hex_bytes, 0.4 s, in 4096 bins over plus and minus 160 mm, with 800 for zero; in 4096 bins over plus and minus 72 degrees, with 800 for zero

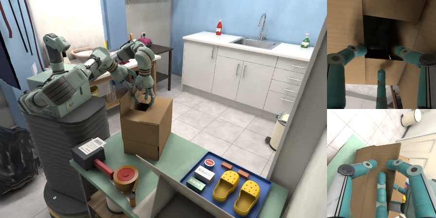R -158 462 1054, 55 75 38, 80 -33 -50, 21, tips 0 -18 147, 15 10 147, -16 9 146. L -93 524 990, -4 100 3, -94 -3 -34, 60, tips 0 38 147, 34 -20 147, -31 -18 146. Base. Camera 1544, 1 50 87, 100 -1 0

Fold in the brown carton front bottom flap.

800804806800800800D598008008008027E18038008008007CB7554BB77C82D6C57DE8008497F38267F08027D47E57FE800800800
